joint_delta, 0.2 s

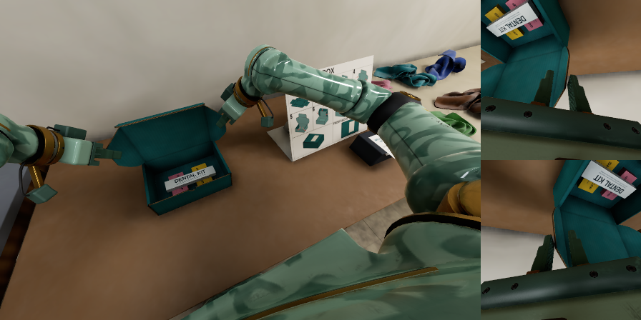R joints 76 49 -62 115 92 -87 48, 550 -157 199, 45 35 -82, -62 79 -1, 24. L joints 77 49 -63 115 91 -86 50, 548 153 199, 46 -36 -81, 61 79 -1, 24. Torso joints 278. Base. Head -25 52. Camera 159 -32 526, 56 -26 -79, -42 -91 0

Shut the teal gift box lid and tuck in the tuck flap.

R503521506517521498495500 L503523506520519498496500 B500500500 E501500
